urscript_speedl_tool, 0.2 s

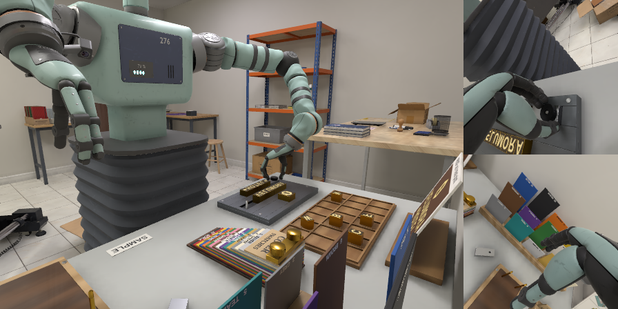R -182 56 297, 0 100 0, 76 0 -65, 81, tips 13 -10 103, 18 89 104, 3 90 105. L 142 267 845, 0 100 1, 100 0 1, 31, tips 13 -17 105, 20 -61 105, 5 -61 105. Base. Camera 303, 0 22 98, 100 0 0

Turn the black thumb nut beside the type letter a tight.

speedl(in_tool([-0.002, 0.001, 0.001, 0.00, 0.00, 0.00]), a=5) # right
rq_move(0) # right
set_thumb([0.000, 0.000, 0.000]) # right
set_index([0.000, 0.000, 0.000]) # right
set_middle([0.000, 0.000, 0.000]) # right
speedl(in_tool([0.000, 0.000, 0.000, 0.00, 0.00, 0.00]), a=5) # left
rq_move(174) # left
set_thumb([-0.005, -0.024, 0.002]) # left
set_index([0.000, 0.015, 0.000]) # left
set_middle([-0.002, 0.021, 0.000]) # left
set_base([0.000, 0.000, 0.00])
